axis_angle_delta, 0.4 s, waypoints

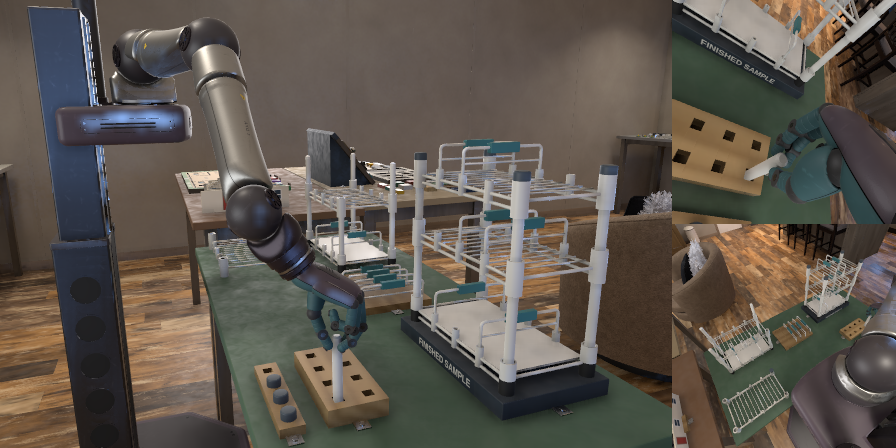R 311 -598 126, 0 0 -100, 98 -21 0, 8, tips 15 34 124, 24 60 126, 6 54 125, -10 40 63, -21 39 57. Base. Camera 83 -1282 481, 31 92 -23, 95 -32 -1

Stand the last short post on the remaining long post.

position: 2.6 7.1 5.7; rotation: -0.01 0.01 1.00 7.3; gripper: 0.0; thumb: 0.0 0.9 -0.2; index: -0.1 -0.6 -0.2; middle: 0.0 -0.4 -0.1; ring: 0.0 0.0 -0.5; little: 0.0 0.1 -0.3
base: 0.0 0.0 0.0
